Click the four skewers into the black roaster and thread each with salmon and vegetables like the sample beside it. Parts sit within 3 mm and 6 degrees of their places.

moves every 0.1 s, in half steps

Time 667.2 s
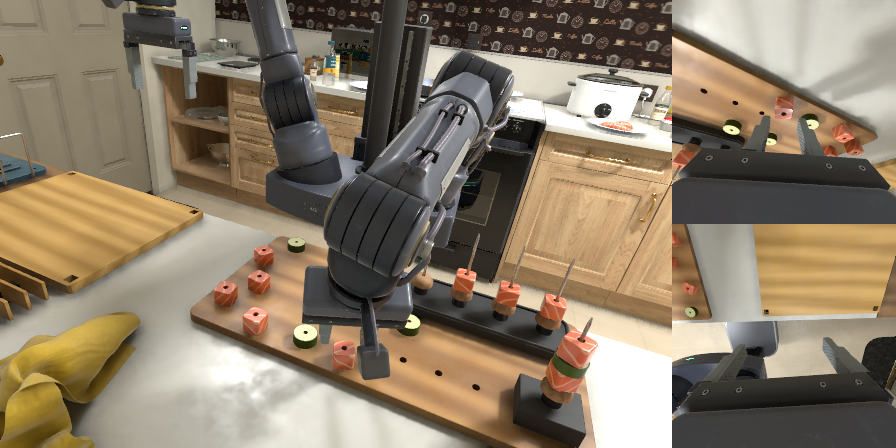C528 R424541454500600500406500533110e453473527 L514591353498591541400500497039e550520398

L502506501500502500500
L502512501500506500500
L502522501
L502528501500502500497
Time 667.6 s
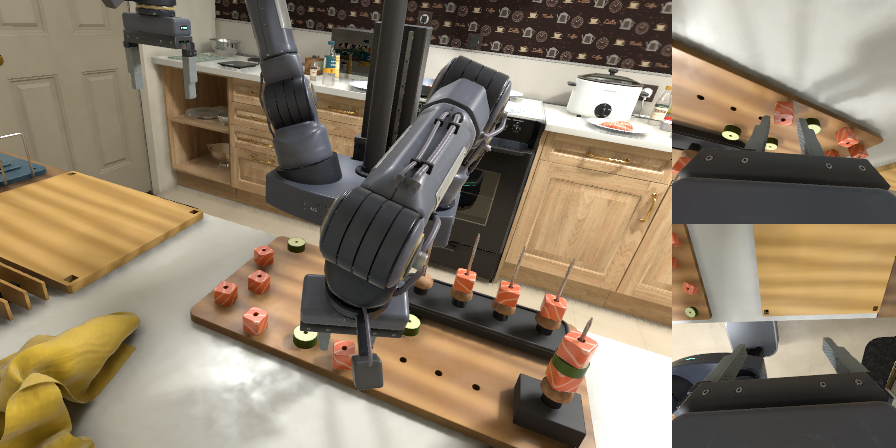C528 R424541454500600500406500533110e453473527 L514594353499591541400500499039e549521397

L502524501500502500496
L502516501
L502508501
L502502501500500500497
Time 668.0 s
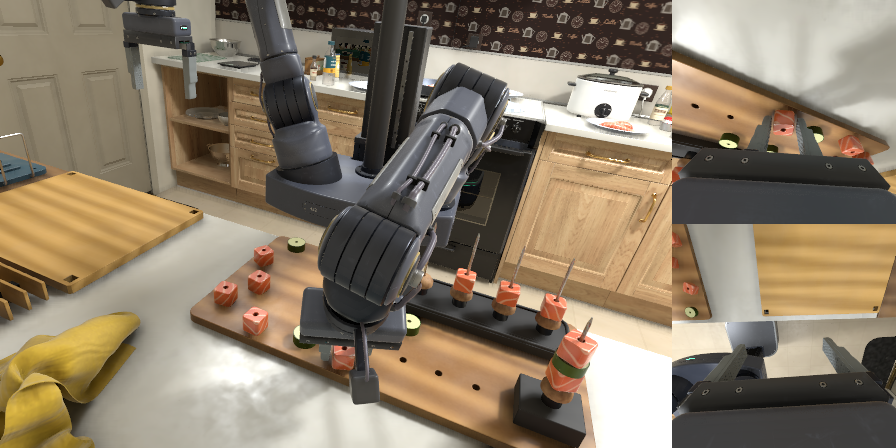C528 R424541454500600500406500533110e453473527 L514598353500591541400500500032e549523396

hold
L501498502500500500497
hold
L501498502498500501497
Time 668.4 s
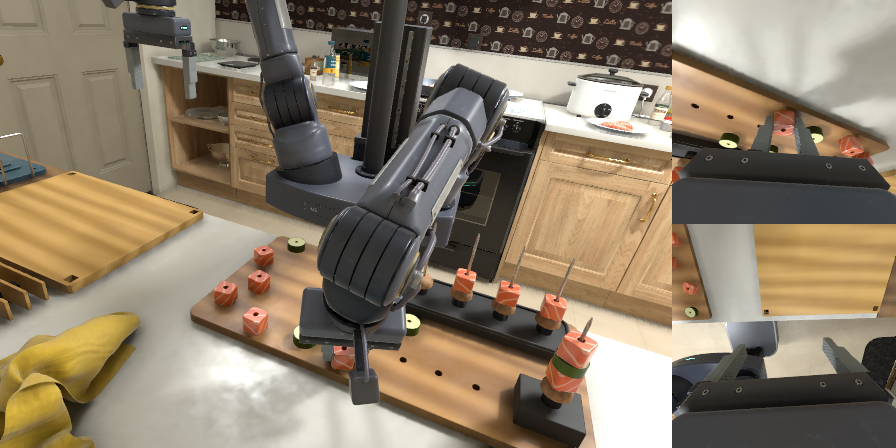C528 R424541454500600500406500533110e453473527 L514598353500591541400500500028e549524396

hold
L502498501
hold
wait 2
L503484503
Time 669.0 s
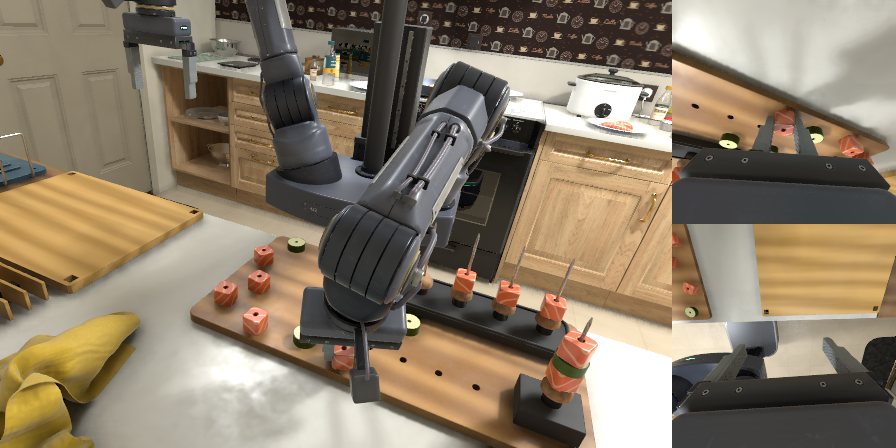C528 R424541454500600500406500533110e453473527 L514598353500592540400500500027e549523397

L506468506500504500500
L513444515500508500500
L523426527500512500500
L533418540500514500500
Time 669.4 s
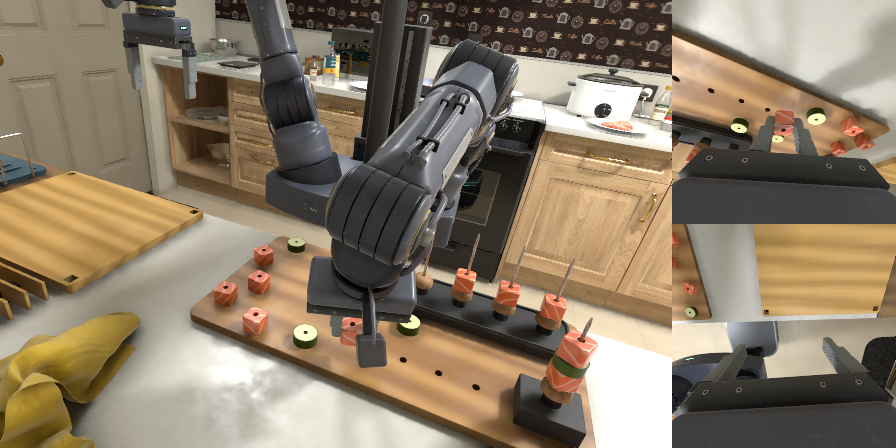C528 R424541454500600500406500533110e453473527 L517587356502592540400500506027e551514400

L542422550502514499500
L550428556502514499500
L554436561500516500500
L555440565500516500500
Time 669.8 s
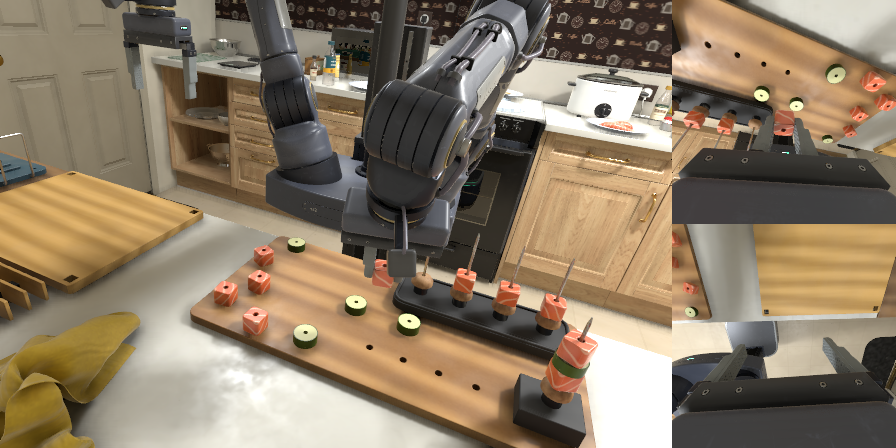C528 R424541454500600500406500533110e453473526 L526572367506592540401500516027e561496409

L558444566502514499500
L558450568502516499500
L558454568499518498500
L555464563499518498500
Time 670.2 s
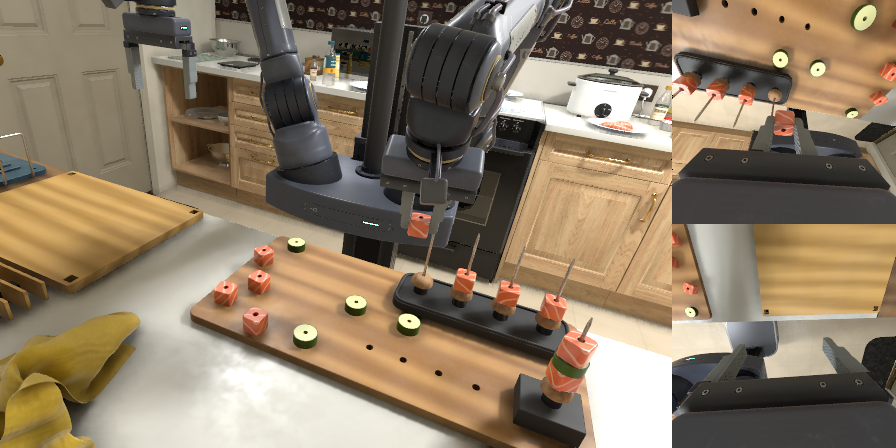C528 R424541454500600500406500533110e453473526 L539561382512592538404500528027e572483422

L545478553502516499500
L531496534502514499500
L518508518502510499500
L506508506
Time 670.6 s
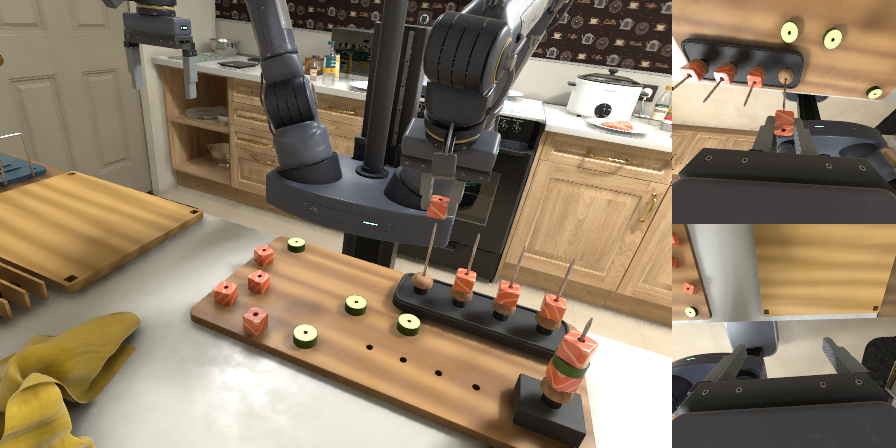C528 R424541454500600500406500533110e452473526 L546559389516591538408500538027e577478429

L501502504500502500500
hold
hold
L502506499
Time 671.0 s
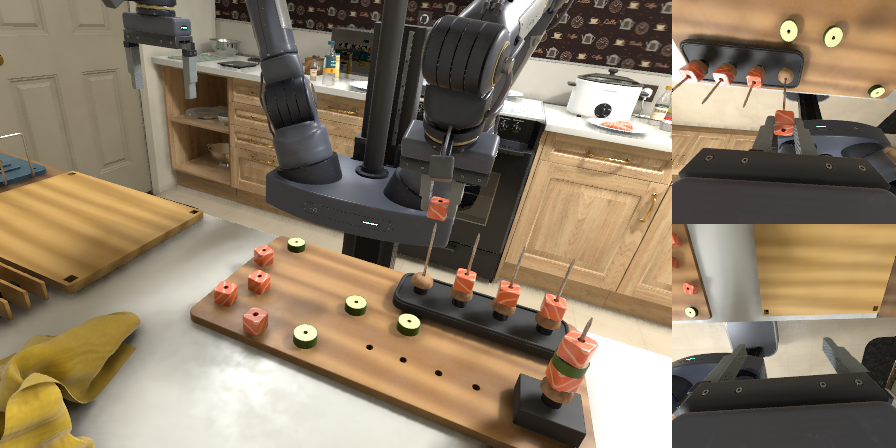C528 R424541454500600500406500533110e453473526 L546560390516591537408500539027e577478429

L502512499
L502520499
L502528501
L502540501
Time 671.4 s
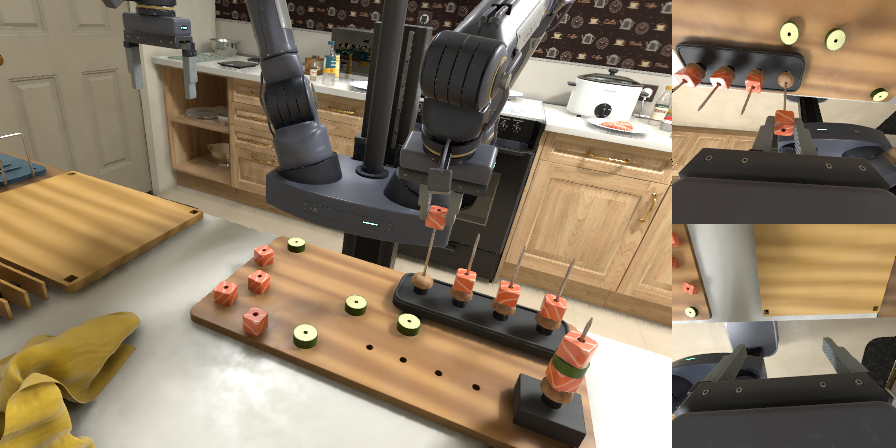C528 R424541454500600500406500533110e453473526 L546564389516591538408500539027e576479427

L501554502
L501564502
L501566502
L502556501
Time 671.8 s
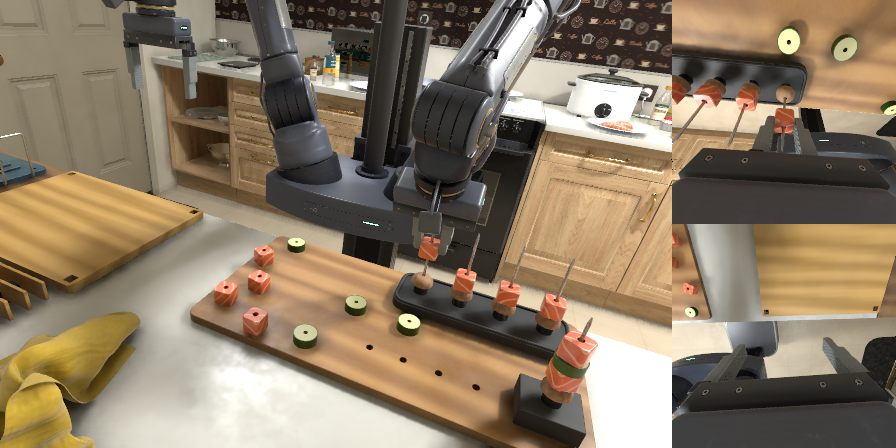C528 R424541454500600500406500533110e453473526 L546577389516591538408500539027e574482422

L502548501
L501534502
L501520502500500500512
L501508502
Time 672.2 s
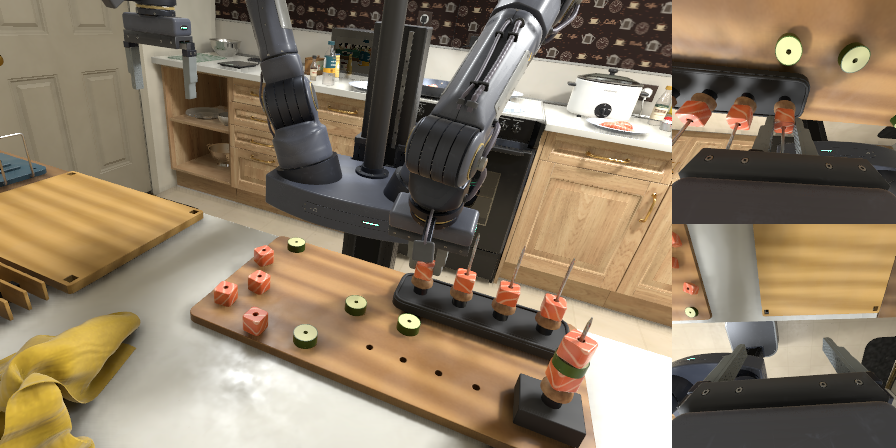C528 R424541454500600500406500533110e453473526 L546585389516591538408500539027e573485419

hold
hold
hold
hold
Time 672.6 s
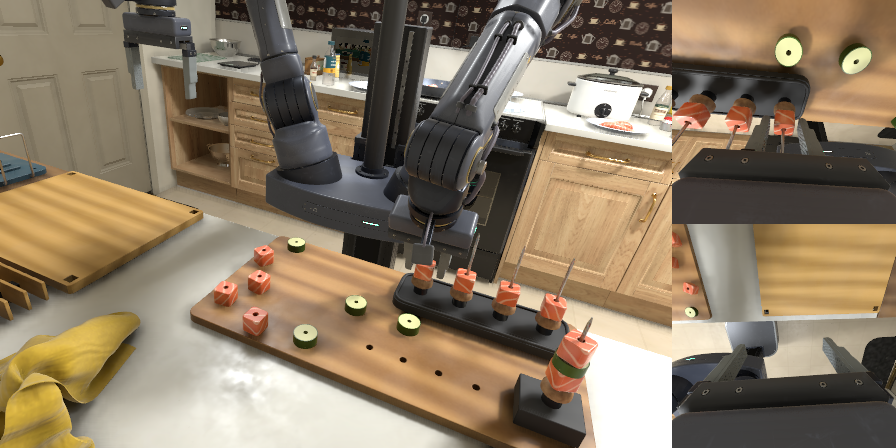C528 R424541454500600500406500533110e453473526 L546586389516591538408500539039e572485419

hold
hold
L497492490
L491486476
L482488455
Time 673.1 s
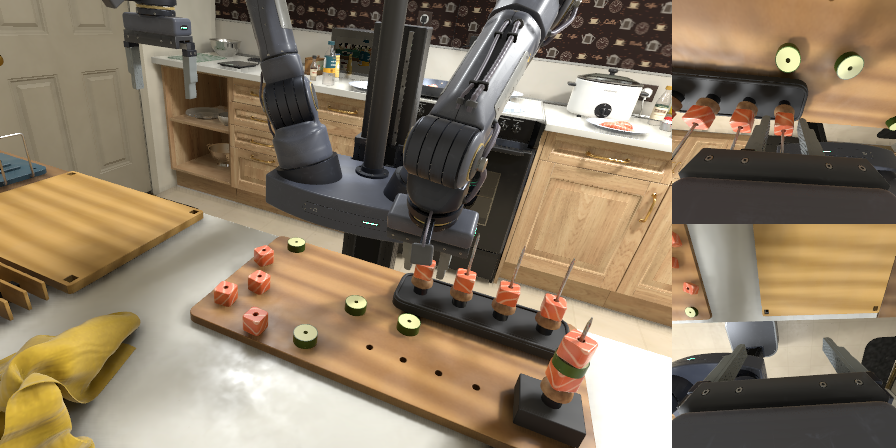C528 R424541454500600500406500533110e453473526 L544584385516591538408500539039e572486418

L478498440
L477518438498500501500
L479532444
L488532466
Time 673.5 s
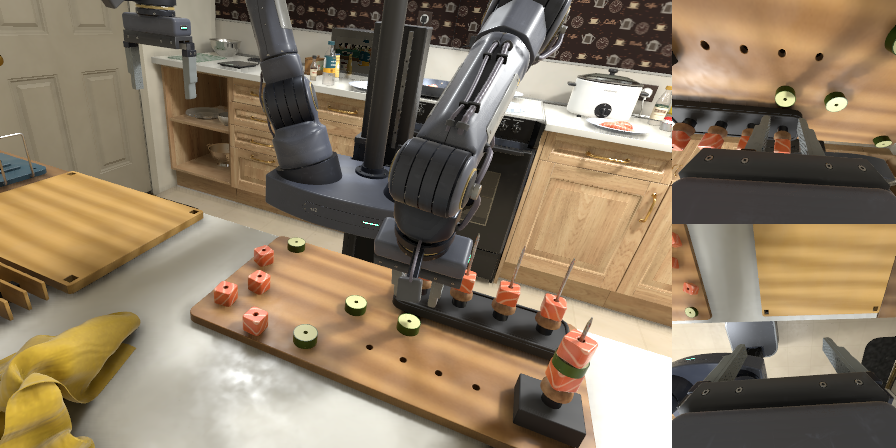C528 R424541454500600500406500533110e453473526 L539588373516591538408500539039e566494410

L495524485
L499512496
hold
hold
hold
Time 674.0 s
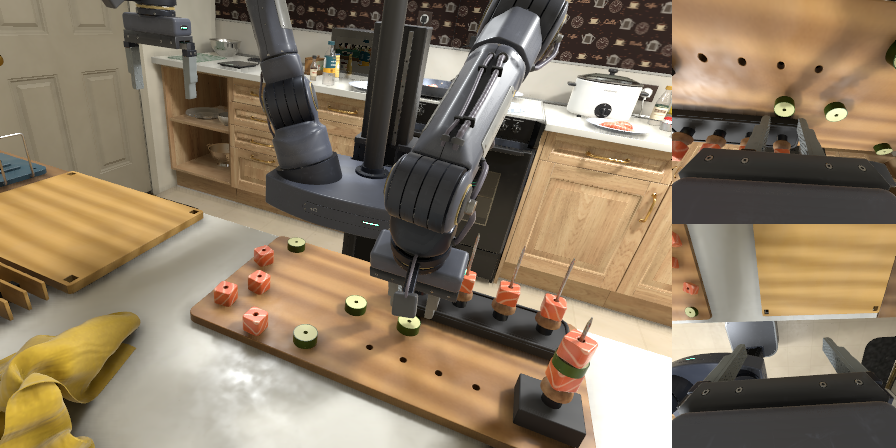C528 R424541454500600500406500533110e453473527 L539591372516591537408500539039e564497408

L502508501
L502518501501500502500
L502528501
L502530501500500500497
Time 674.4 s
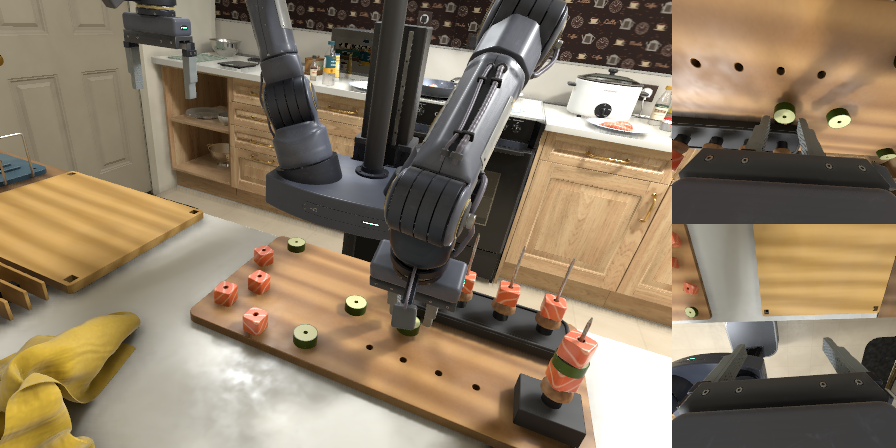C528 R424541454500600500406500533110e453473526 L539595371515591538408499539039e564499406

L501526502500500500496
L501516502
hold
hold
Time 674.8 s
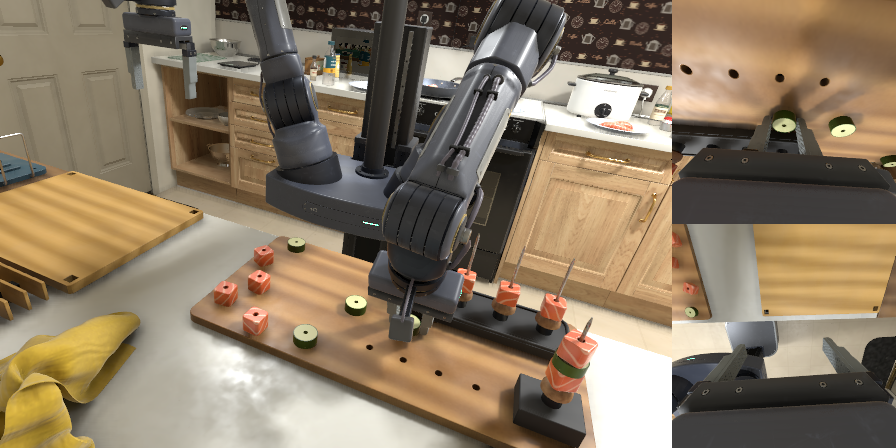C528 R424541454500600500406500533110e453473526 L539599372515591538408499539035e563501405

L501498502500500500497
hold
L500500500500500500497
hold
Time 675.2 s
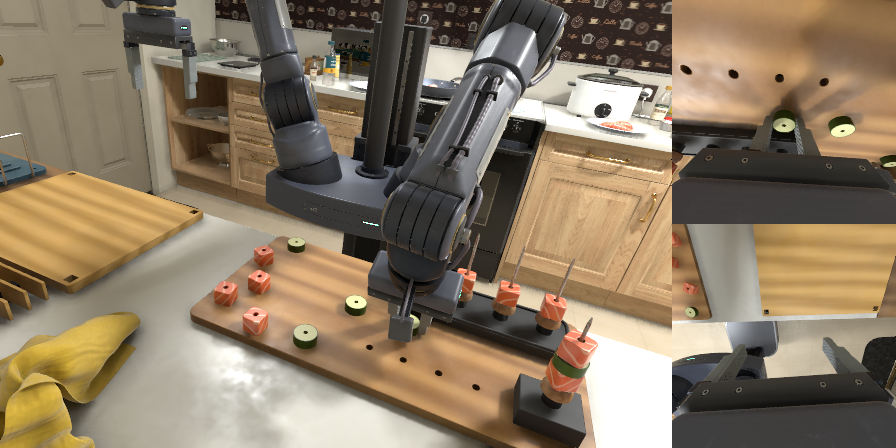C528 R424541454500600500406500533110e453473526 L539599371515591538408500539031e563501405

hold
L502500501
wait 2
L501486496
L503468489
L512442484
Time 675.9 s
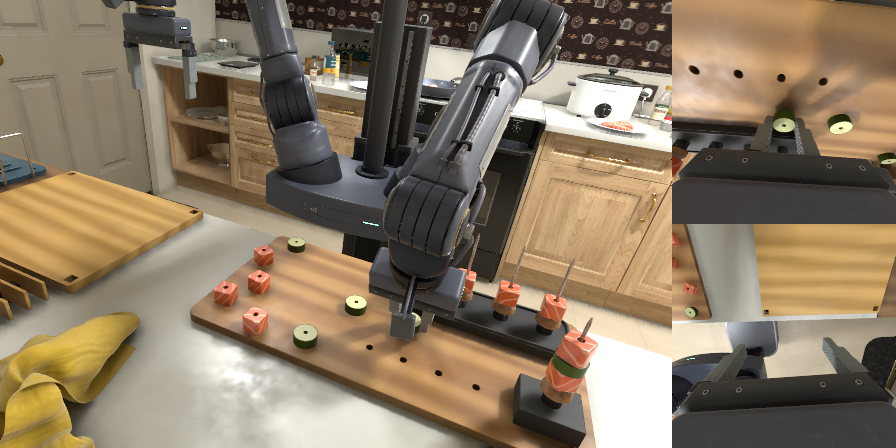C528 R424541454500600500406500533110e453473526 L539596370516591538408500539031e564500405

L528422481
L548418487
L565424495
L578432501
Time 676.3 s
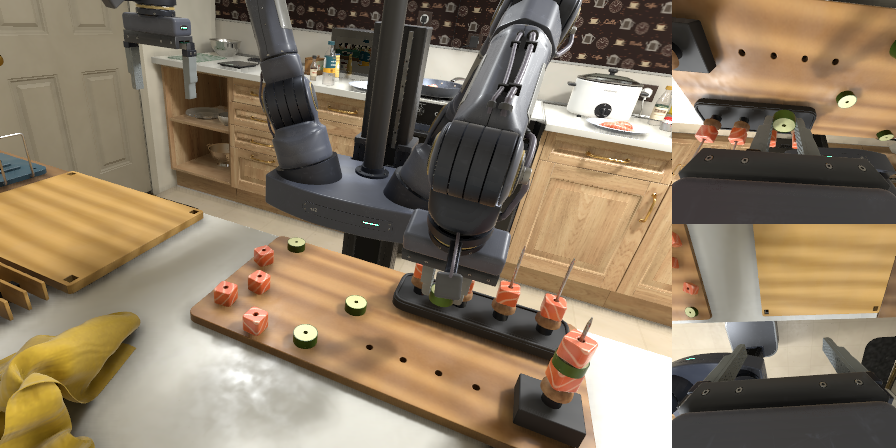C528 R424541454500600500406500533110e453473527 L549579367515591537408499539031e570494410

L583440506
L587444511
L591446512
L592454514
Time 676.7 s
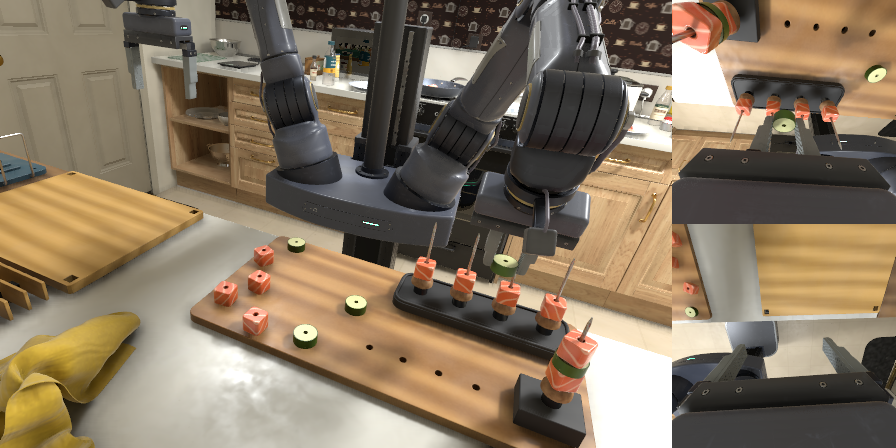C528 R424541454500600500406500533110e453473526 L567566369515591538408499539031e580487417

L592456514
L588466513499500498500
L574478511
L549496508
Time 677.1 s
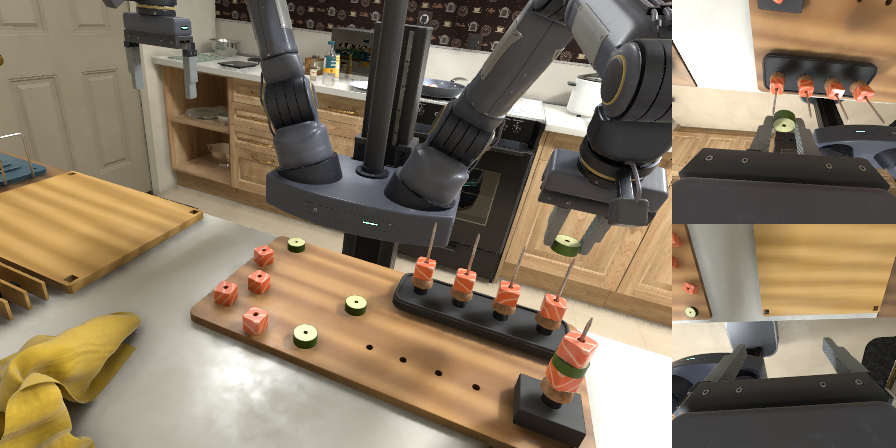C528 R424541454500600500406500533110e453473526 L585559371515592537408500539031e587483423

L526508504
L511508503
hold
hold
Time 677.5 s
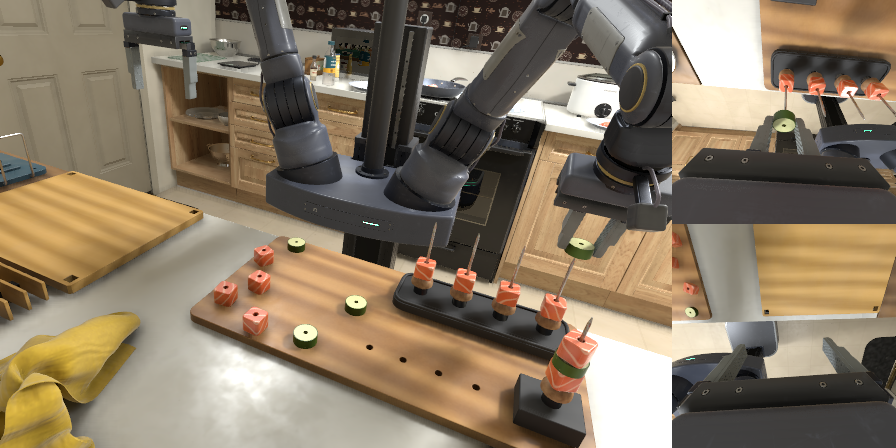C528 R424541454500600500406500533110e452473526 L589561371516591537408500539031e589483424

hold
L498506501
L498514501
L499522502
L501528502
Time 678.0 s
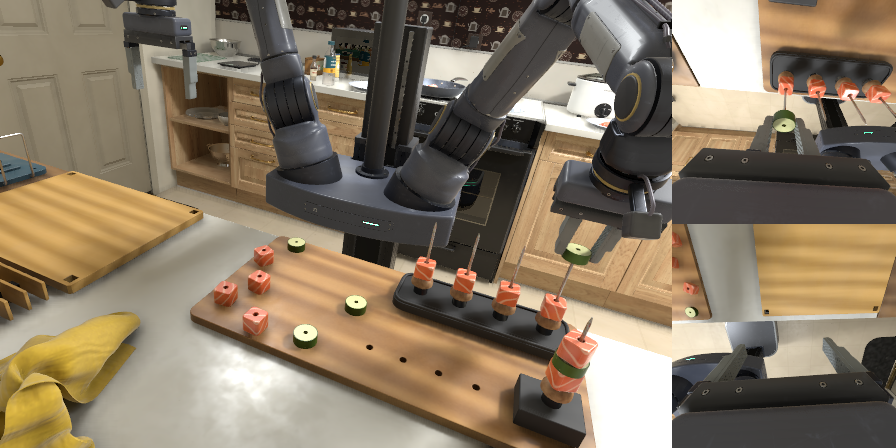C528 R424541454500600500406500533110e453473526 L589564371516591537408500539031e588484423

L501542502
L501554502
L501556502
L501552502
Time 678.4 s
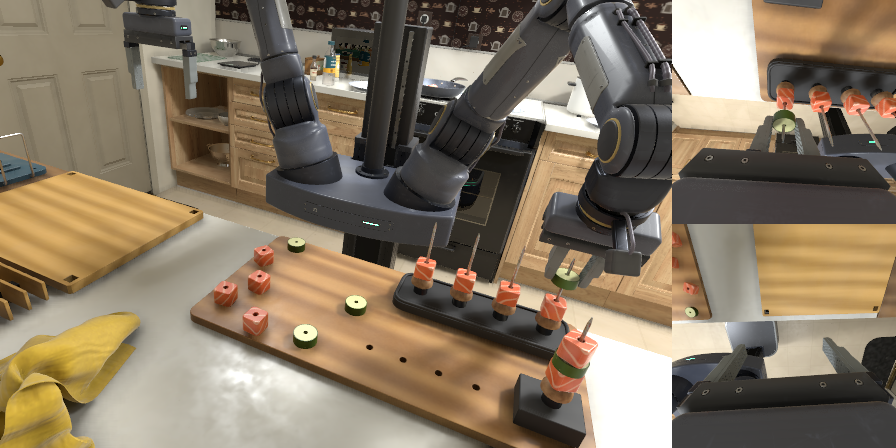C528 R424541454500600500406500533110e453473526 L589574371516591538408500539031e588486419

L501538502
L501522502500500500511
L501508502
hold
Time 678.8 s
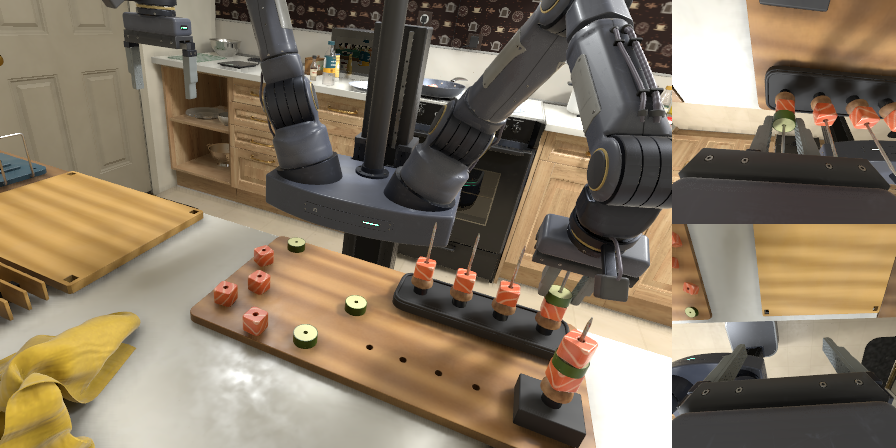C528 R424541454500600500406500533110e453473526 L589580371516591538408500539031e588488417

hold
hold
hold
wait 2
L495490489
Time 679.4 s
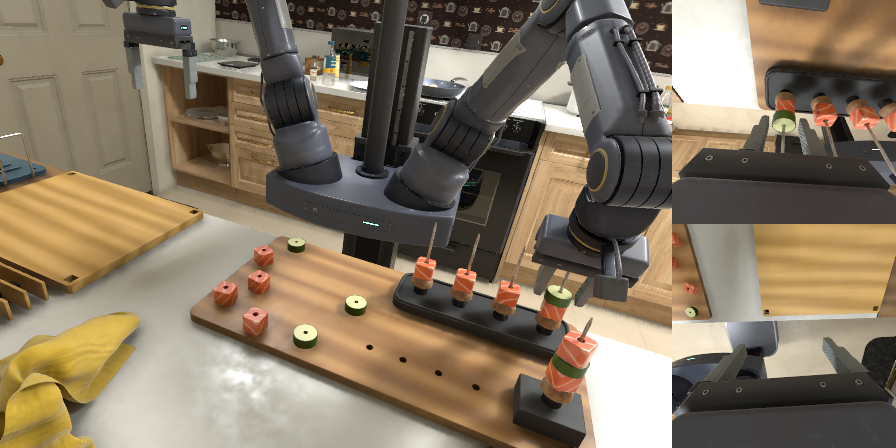C528 R424541454500600500406500533110e453473526 L589580371516591538408500539042e588488417

L488480474
L482476470
L477478473
L454490487
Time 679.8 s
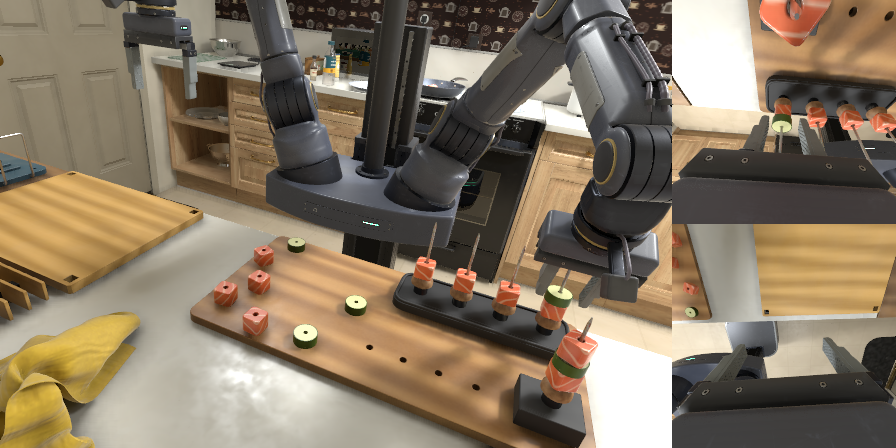C528 R424541454500600500406500533110e453473526 L585576365516591538408500539042e585490414

L430502503
L411510517
L401516524
L396518528
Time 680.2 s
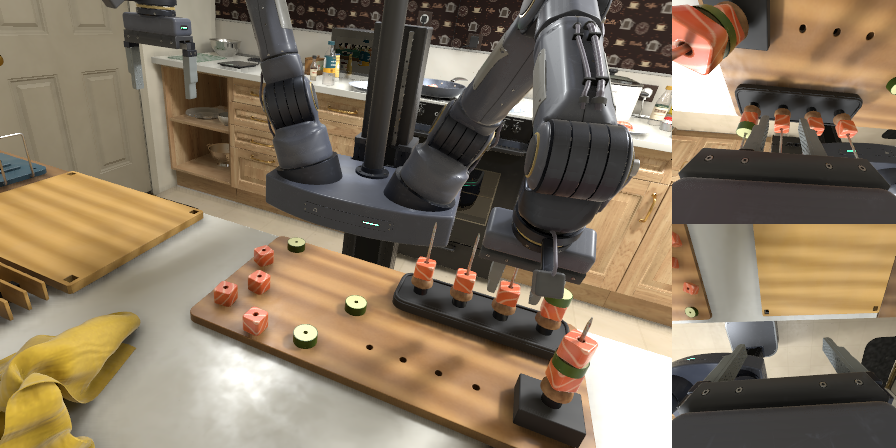C528 R424541454500600500406500533110e453473526 L567578367516591538408500539042e578491413

L398518529
L398520529
L399522531499500502500
L401522530
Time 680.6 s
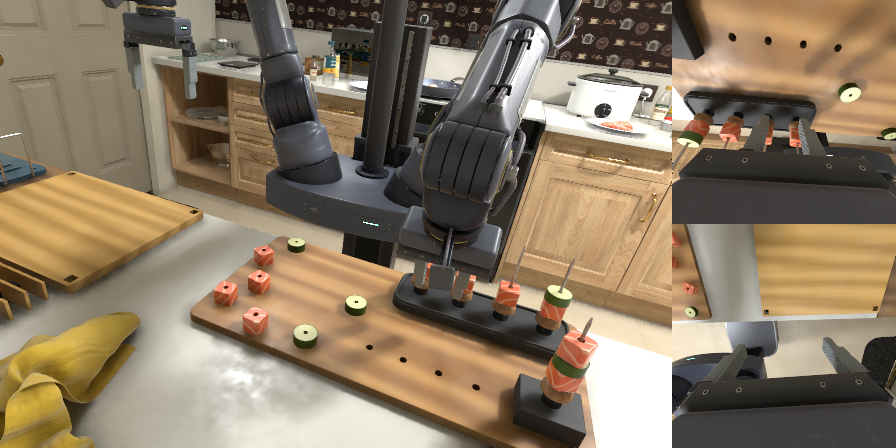C528 R424541454500600500406500533110e453473526 L547582373516591538408500539042e568492412

L401522530
L404524527
L421524522
L445522517
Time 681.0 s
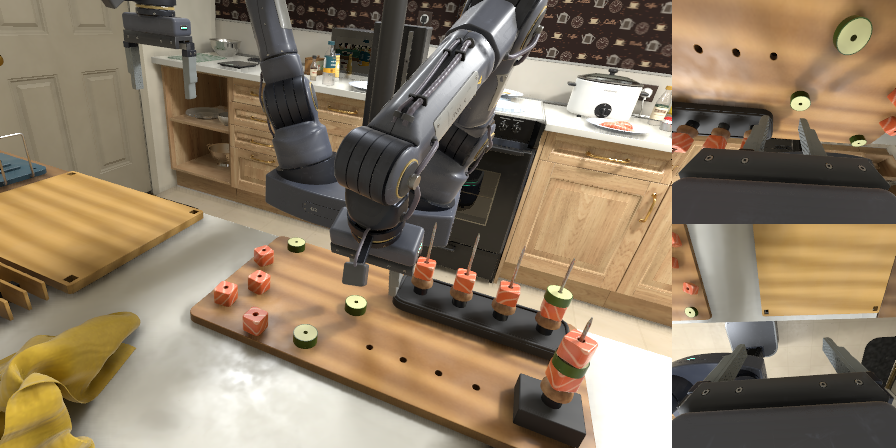C528 R424541454500600500406500533110e453473526 L524588379516591537408500539042e557496410

L468518512
L487510506
hold
hold
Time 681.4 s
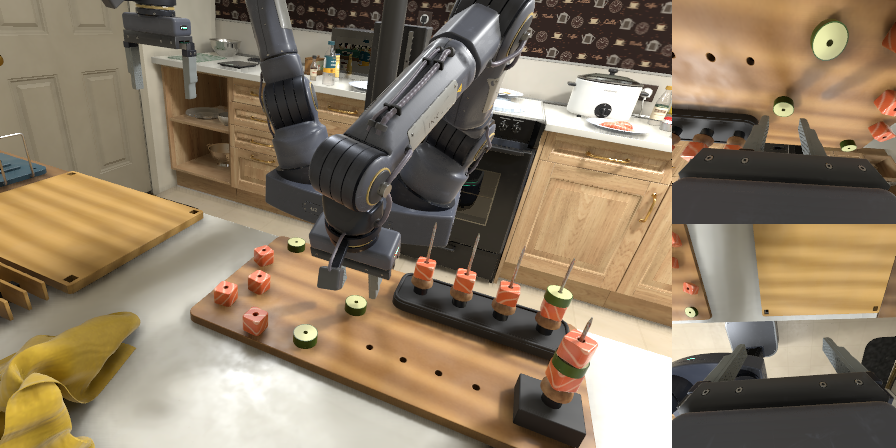C528 R424541454500600500406500533110e453473526 L519591380515592537408500539042e554497410

hold
hold
hold
L504500501
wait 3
L502508501
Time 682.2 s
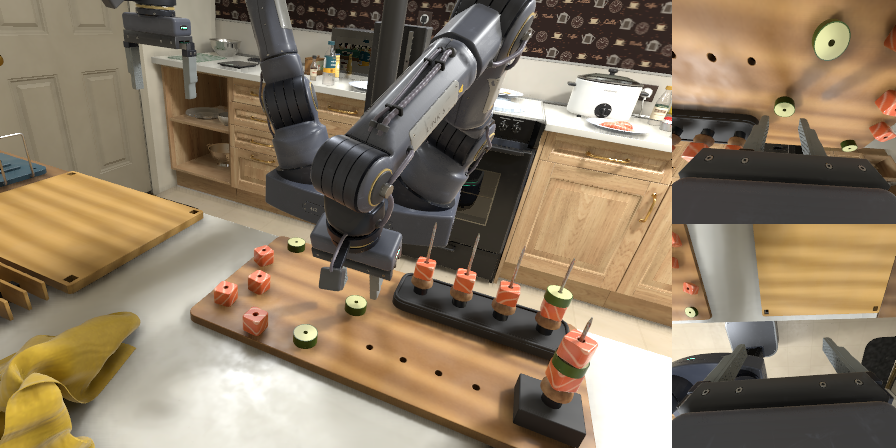C528 R424541454500600500406500533110e452473526 L520591380515592537408500539042e555497410

L502518501
L502528501
L502530501500500500497
L502524501
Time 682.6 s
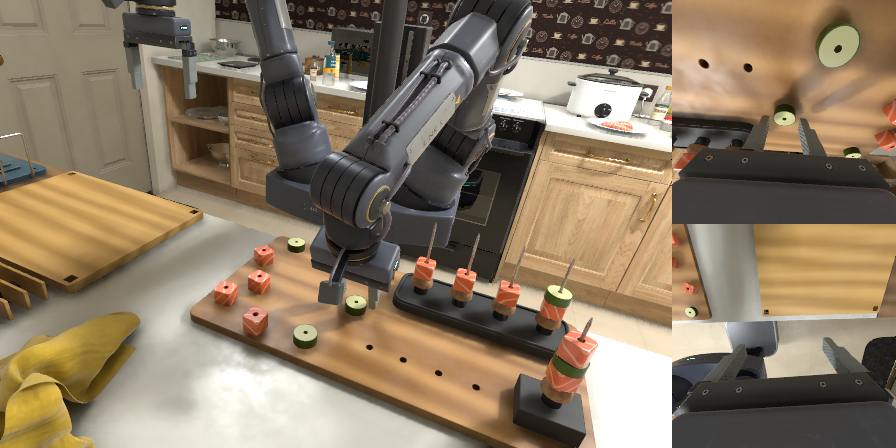C528 R424541454500600500406500533110e453473526 L520596380516591537408500539042e554500408

L501516502
hold
hold
L502498499500500500497
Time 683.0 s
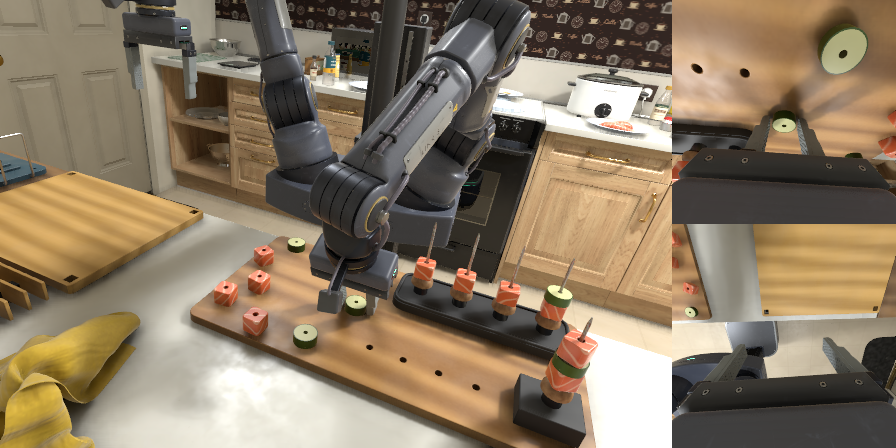C528 R424541454500600500406500533110e453473526 L520599380516591537408500539039e553501407

hold
L501498502500500500497
L501498502
L501498502500500500497
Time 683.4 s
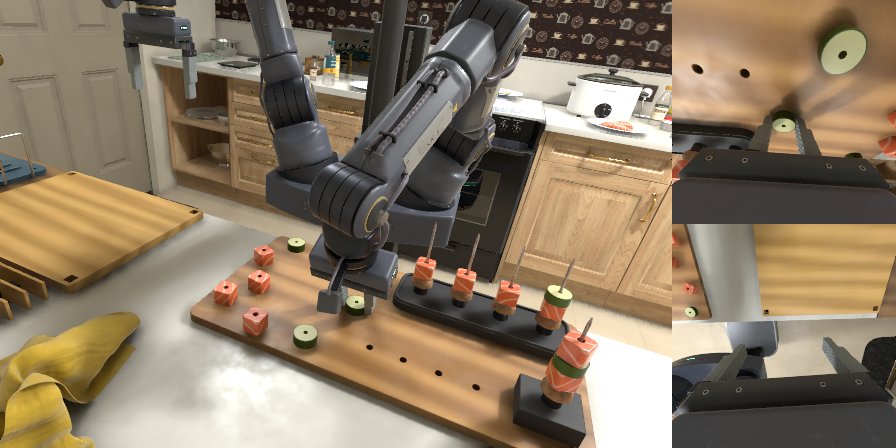C528 R424541454500600500406500533110e453473526 L520599380516591537408500539033e553501407

hold
hold
hold
L506484500
L514464498
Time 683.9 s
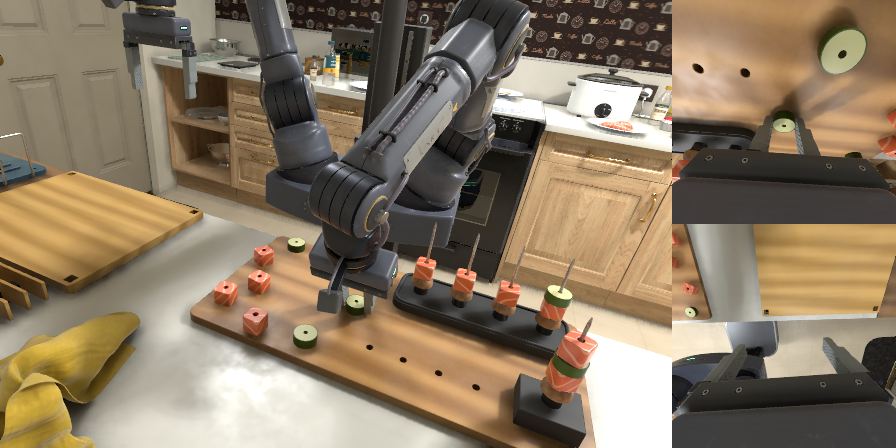C528 R424541454500600500406500533110e453473526 L520597380516591538408500539031e553500408

L533442492
L554428486
L569424481
L578428481
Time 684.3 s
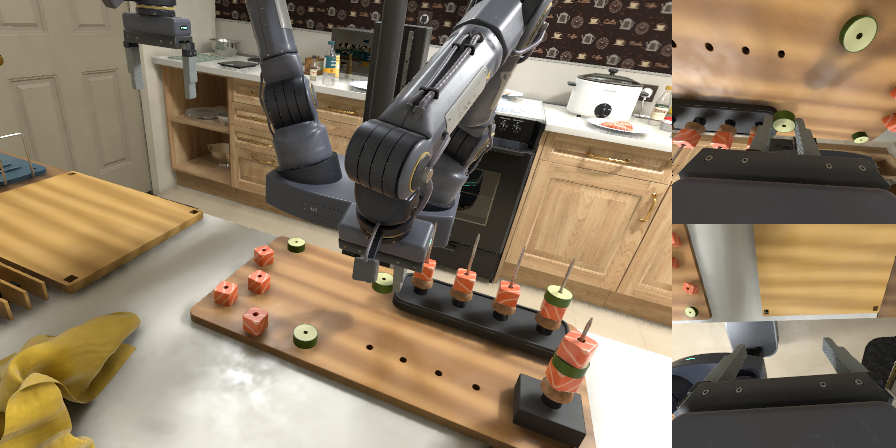C528 R424541454500600500406500533110e453473526 L530583377516591537408500539031e561493412

L582432479
L585434476
L587436478
L588440481
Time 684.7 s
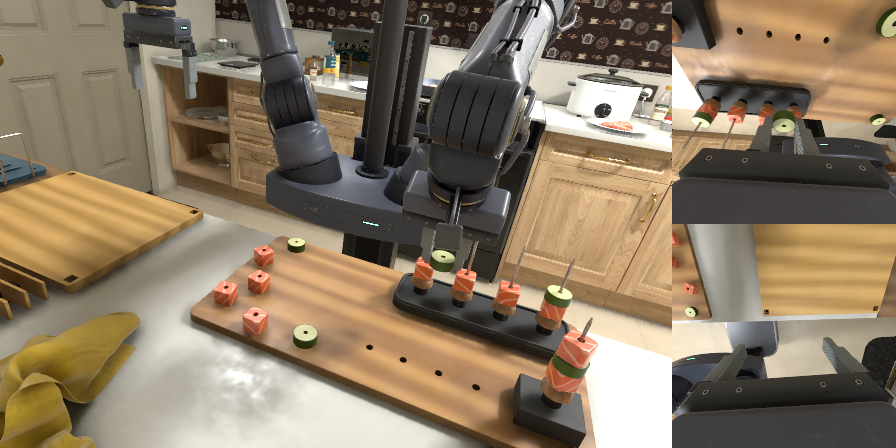C528 R424541454500600500406500533110e453473526 L548569372515591537408500539031e572488416

L593444489
L596450500
L585470518
L573490532
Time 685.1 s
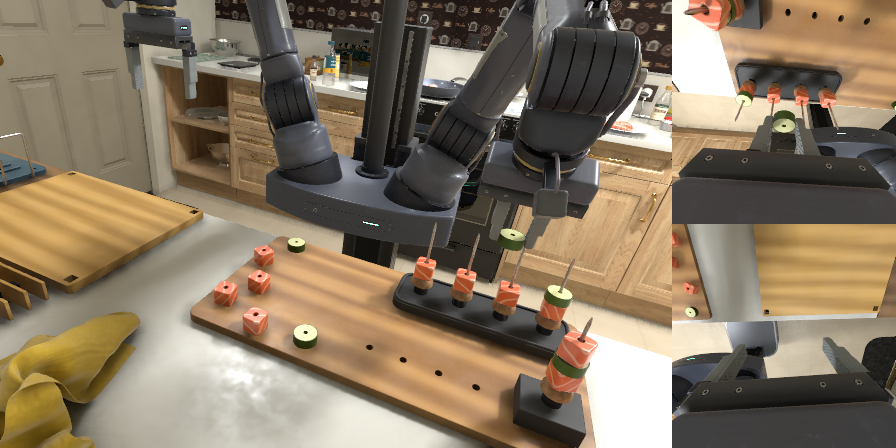C528 R424541454500600500406500533110e453473526 L568559372515591537408500539031e581483422

L547504532
L527510525
L509506516
hold
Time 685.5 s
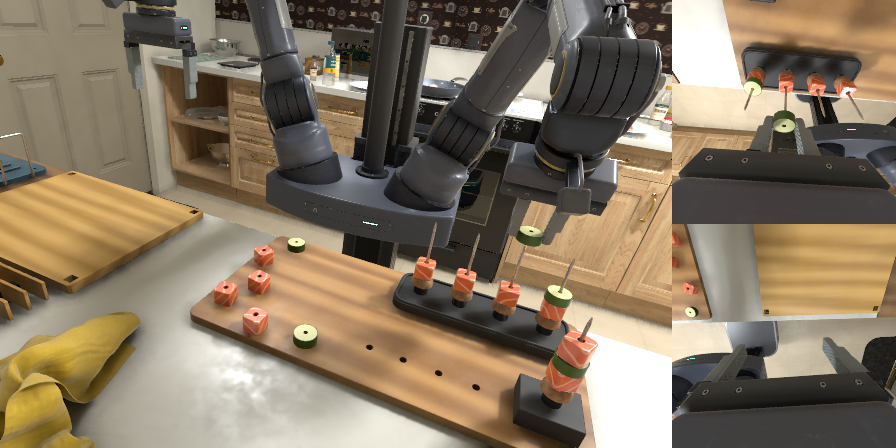C528 R424541454500600500406500533110e452473526 L575561377516591538408500539031e585481426

hold
hold
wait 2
L499500502
hold
